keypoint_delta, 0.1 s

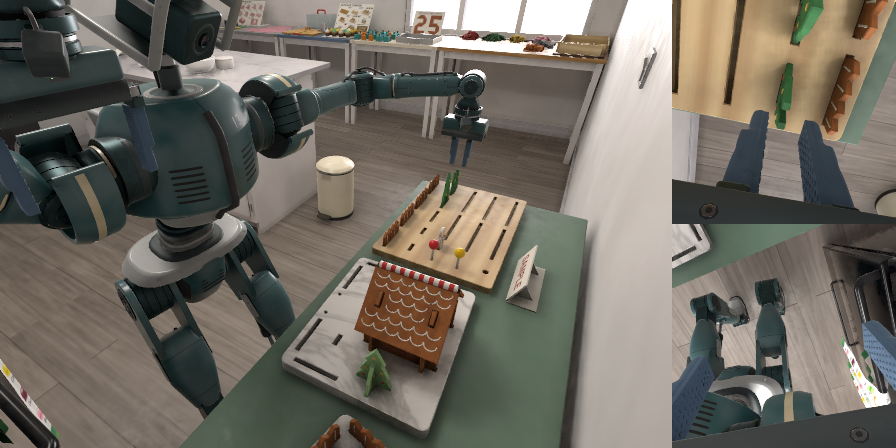R -259 180 363, 0 100 0, -64 0 -77, 110. L 342 455 1003, -1 100 -1, -85 0 53, 24. Base. Camera 573, -1 55 83, 100 1 0

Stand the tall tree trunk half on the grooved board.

R500500500 L500513501502500500502500500
